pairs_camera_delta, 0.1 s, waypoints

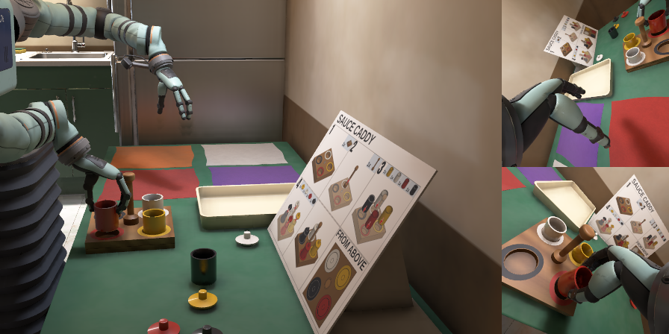R -286 79 1095, -1 96 29, 100 0 3, 40, tips 13 9 104, 18 62 105, 3 63 106. L -201 -138 1402, -1 96 29, -75 -20 63, 81, tips 13 10 103, 18 -89 104, 3 -89 105. Base. Camera 483, 1 -96 -29

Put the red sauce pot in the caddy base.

R: position x=-1 y=+5 z=+2 rotation rx=+0.0 ry=+0.0 rz=+0.1 grip=-15 thumb thumb_x=-1 thumb_y=+8 thumb_z=+0 index index_x=+0 index_y=-3 index_z=+0 middle middle_x=+0 middle_y=-3 middle_z=-1 | L: position x=+0 y=+0 z=+0 rotation rx=+0.0 ry=-0.4 rz=+0.0 thumb thumb_x=+0 thumb_y=+0 thumb_z=+0 | base forward=+0 left=+0 turn_left=+0.0
